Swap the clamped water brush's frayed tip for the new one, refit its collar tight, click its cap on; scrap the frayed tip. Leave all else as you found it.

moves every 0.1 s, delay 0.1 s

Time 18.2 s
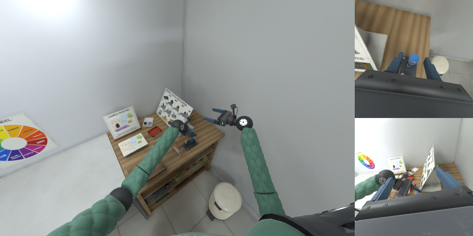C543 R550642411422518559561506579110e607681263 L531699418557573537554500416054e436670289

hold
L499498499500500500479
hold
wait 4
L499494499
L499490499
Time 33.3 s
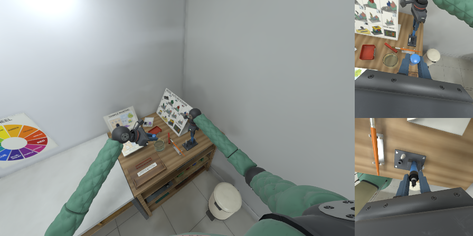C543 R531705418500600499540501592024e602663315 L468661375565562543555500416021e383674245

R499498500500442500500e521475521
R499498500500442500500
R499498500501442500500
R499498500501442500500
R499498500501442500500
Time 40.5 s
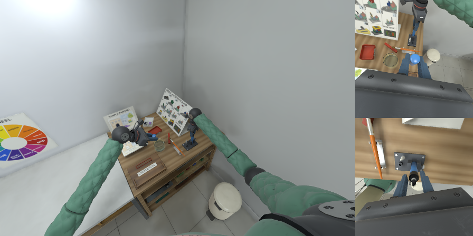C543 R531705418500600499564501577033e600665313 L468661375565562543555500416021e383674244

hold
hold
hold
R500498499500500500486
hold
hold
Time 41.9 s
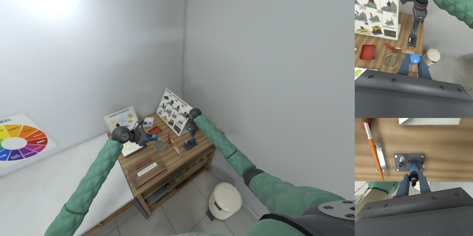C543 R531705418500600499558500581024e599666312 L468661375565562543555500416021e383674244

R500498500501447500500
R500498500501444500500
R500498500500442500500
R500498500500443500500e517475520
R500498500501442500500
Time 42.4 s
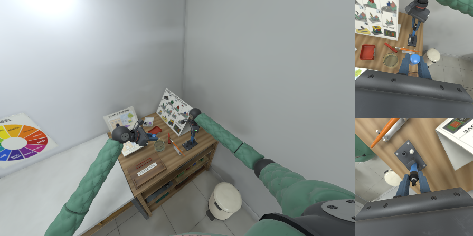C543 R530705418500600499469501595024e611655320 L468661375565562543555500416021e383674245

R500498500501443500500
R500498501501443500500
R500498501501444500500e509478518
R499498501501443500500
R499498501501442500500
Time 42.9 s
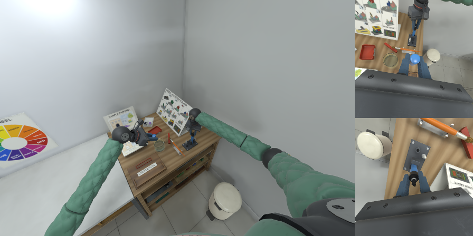C543 R530705418500600499403500525024e619644328 L468661375565562543555500416021e383674245

R499498501501444500500
R499498501501443500500
R499498501501443500500e503480515
R499498501501443501500
R499498501501443501500
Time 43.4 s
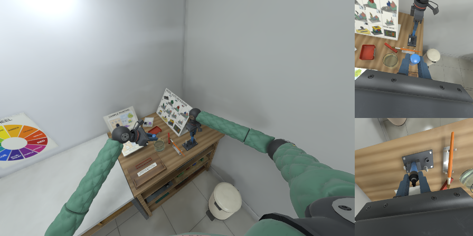C543 R530705418500600500426500432024e624634334 L468661375565562543555500416021e383674245

R498498501501443500500
R498498501501442500500
R498498500501443500500
R498498500501443500500
R498498500500444500500e498485513
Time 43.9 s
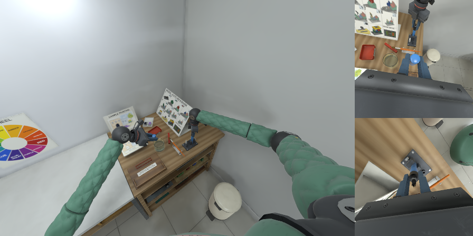C543 R530705418500600500517500401024e626625339 L468661375565562543555500416021e383674245

R498498500500444501500
R498498500500442501500
R498498500501443500500
R498498500501444500500
R499498499500443500500
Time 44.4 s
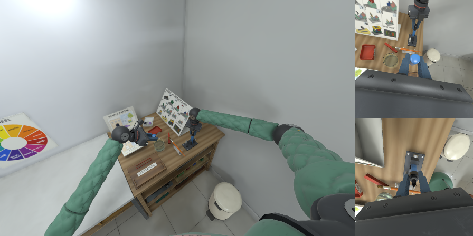C543 R530705418500600500592500461024e628618343 L468661375565562543555500416021e383674245

R499498499500444501500e495487510
R499498499500443501500
R499498499500443500500
R499498499500446500500
R499498499500464501500
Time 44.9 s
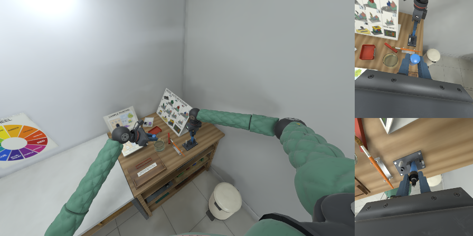C543 R530705418501600499583500556024e628611346 L468661375565562543555500416021e383674244

R499498499500483500510
R500498499500495500509
hold
hold
R499498499
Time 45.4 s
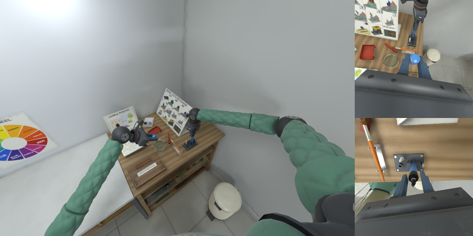C543 R530705418500600499567500574033e628609347 L468661375565562543555500416021e383674244

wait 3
R499499498501517500500
R499499498501534500500
R500499498500548500500e494511499
R499498500500553500500
R499498499500555500500
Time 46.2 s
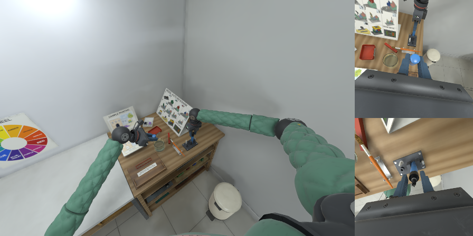C543 R530705417500600500591500541033e628612346 L468661375565562543555500416021e383674244

R499498498500557500500
R500498499500557500500
R500499499500556500500
R499499499500557499500e492513497
R499499498500557499500
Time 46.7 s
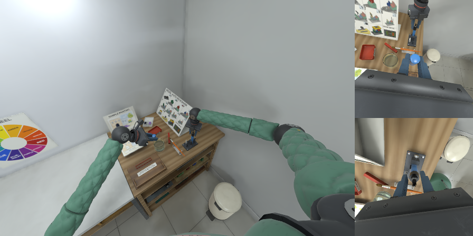C543 R531704418499600500585500447033e628618342 L468661375565562543555500416021e383674244

R499498499500557500500
R499499499500556500500
R499498499500557500500
R499498499500558499500
R500498499500557499500
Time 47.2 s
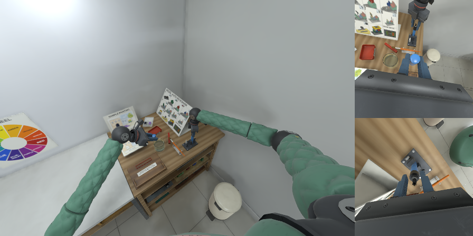C543 R530704418499600500500500400033e627625338 L468661375565562543555500416021e383674244

R499498499500552500500e490514495
R499499498500536500500
R499498499501517500500
hold
R500498499
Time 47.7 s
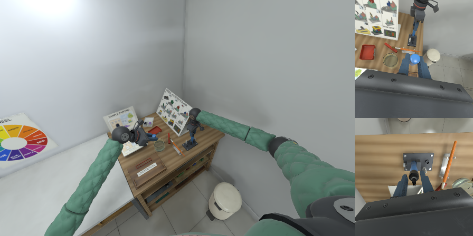C543 R530705418500600500433500426033e625631335 L468661375565562543555500416021e383674244

hold
R500498499500500500486
hold
hold
hold
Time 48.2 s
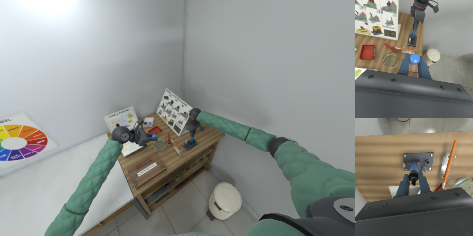C543 R530705418499600500432500426024e625631335 L468661375565562543555500416021e383674244

R500498499500491499500
R500498499500475499492
R500498499500460500500
R500498500500449500500
R500498500500442500500
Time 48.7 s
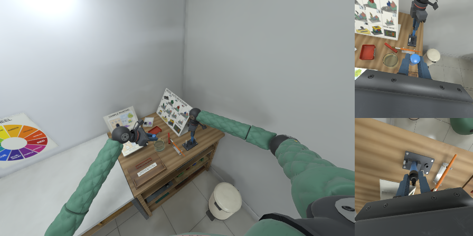C543 R530705418499600500466500406024e626629336 L468661375565562543555500416021e383674244

R500498500501441500500
R500498500501441500500e498484513
R500498500501441500500
R500498500501441500500
R500497501501440500500
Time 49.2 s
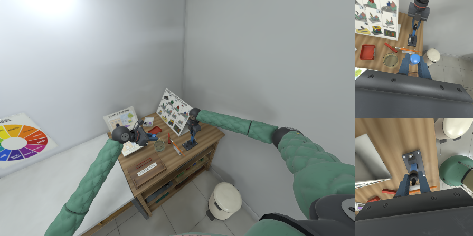C543 R530705418500600499563500422024e627621341 L468661375565562543555500416021e383674245

R500497501501440500500
R500496501501441500500
R499496501501449500500e495487511
R499495501501465500500
R499495501501481500500
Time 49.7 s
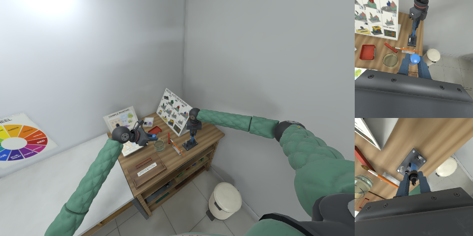C543 R530705417500600499600500507024e628614345 L468661375565562543555500416021e383674244

R499495501501492500500
hold
hold
R499497501
R499498501501497500500
R499498501501484500500
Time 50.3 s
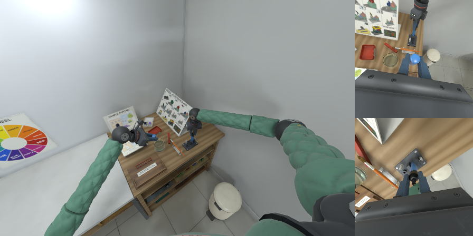C543 R530705417500600499598500519024e628613345 L468661375565562543555500416021e383674244

R499498501501468500500
R499498501501458501500
R499498501501458501500
R499498501500470500500
R499498500500485500510
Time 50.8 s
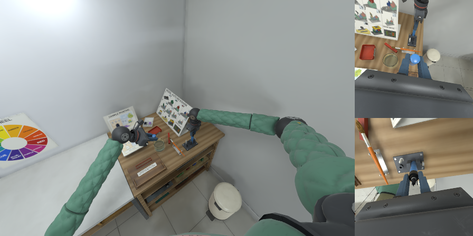C543 R531704418500600499572500569024e628610347 L468661375565562543555500416021e383674244

R498498500501495500509
hold
hold
hold
hold
hold
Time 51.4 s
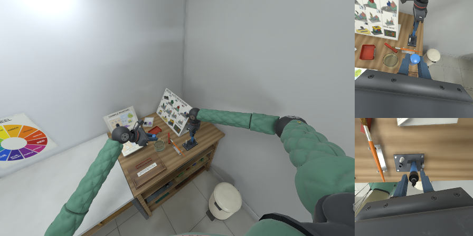C543 R530704417500600500567500574033e628609347 L468661375565562543555500416021e383674244

R500498499500517500500
R500499499500534500500
R499499499500545500500e494510499
R499498499500548500500
R499498499500551500500
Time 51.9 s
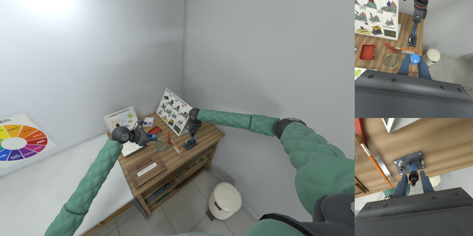C543 R530705418500600500590500544033e628611346 L468661375565562543555500416021e383674244

R500499498500552500500
R499499498500551499500
R499498499500550499500
R499498499500550500500e492512498
R499498499501552500500
